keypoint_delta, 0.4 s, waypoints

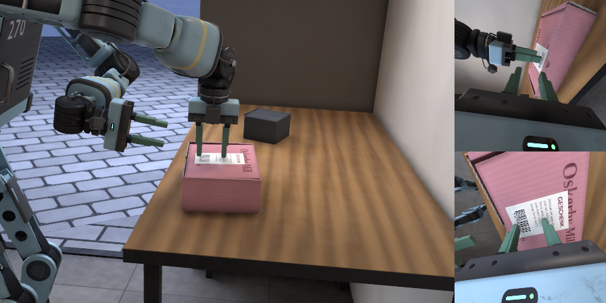R -17 385 1146, -1 100 0, 100 1 -2, 45. L -136 351 1152, 99 17 1, -17 99 0, 36. Base. Camera 480, 2 32 95, 100 -5 0

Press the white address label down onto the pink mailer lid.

R503423461463500510536501490 L490468538492542500507457500 B500500500
